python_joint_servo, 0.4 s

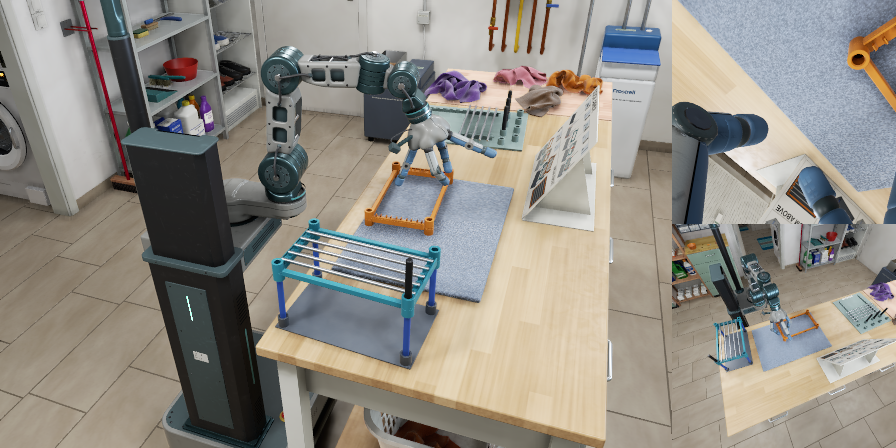R joints 86 -3 -2 101 0 56 -87, 129 -588 1100, 6 -42 -91, 100 8 2, 40, tips 0 -29 157, 124 0 138, 0 30 157, -124 0 138. Torso joints 573. Base. Camera -1181 -821 1812, 78 32 -55, 35 -93 -4
arm.servo_j([1.495, -0.055, -0.033, 1.768, -0.004, 0.969, -1.515])
arm.gripper.move(0.040)
arm.move_thumb(0.000, -0.029, 0.157)
arm.move_index(0.124, 0.000, 0.138)
arm.move_middle(0.000, 0.030, 0.157)
arm.move_ring(-0.124, 0.000, 0.138)
torso.move(0.573)
base.move(0.000, 0.000, 0.000)

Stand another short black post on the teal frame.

arm.servo_j([1.395, -0.152, 0.050, 1.737, 0.010, 0.917, -1.482])
arm.move_middle(0.000, 0.030, 0.156)
